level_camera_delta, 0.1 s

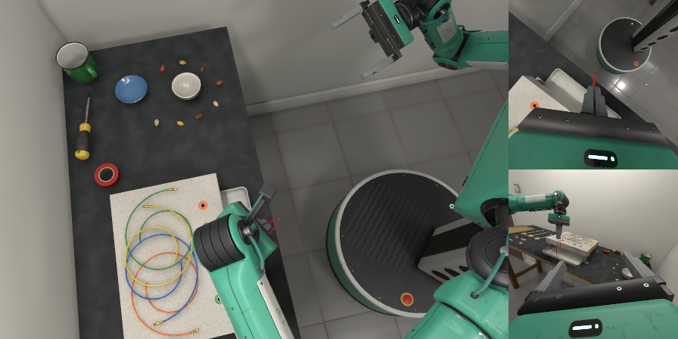R 205 672 496, -83 7 -55, -54 -34 77, 110. L 18 770 139, 32 91 28, 66 -1 -75, 1. Camera 1746, 0 95 32, 100 0 0

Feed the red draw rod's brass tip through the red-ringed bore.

R500500500500500500500 L497498497504500496499
